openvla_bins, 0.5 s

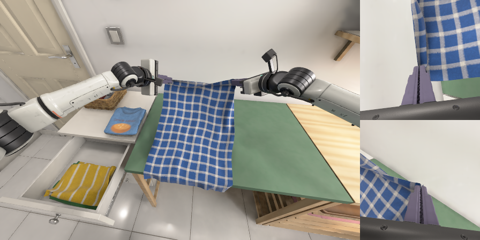R 249 -170 592, -23 -27 94, 94 -33 13, 2. L -54 -191 630, 45 -21 87, -7 96 26, 2. Base. Head 0 45. Camera 1340, 0 -71 -71

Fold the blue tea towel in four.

132 124 163 128 128 128 1 132 124 163 128 128 128 0 128 128 128 128 128
